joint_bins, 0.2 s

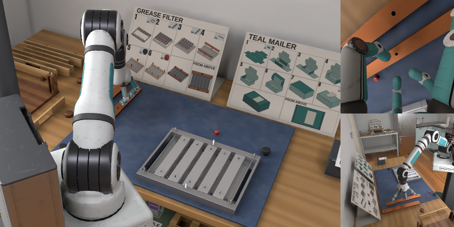R joints -61 52 74 0 54 115, 380 574 861, 0 0 -100, 58 -81 0, 46, tips 0 -31 133, 113 -36 129, 18 25 132, -18 25 133, -109 -35 133. Torso joints 663. Base. Camera -183 -720 1833, 42 69 -59, 87 -50 4

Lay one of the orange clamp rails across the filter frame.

127 129 128 126 126 132 74 128 128 128 128 128 128 128 128 128 128 128 128 128 128 128 128 128 128 128
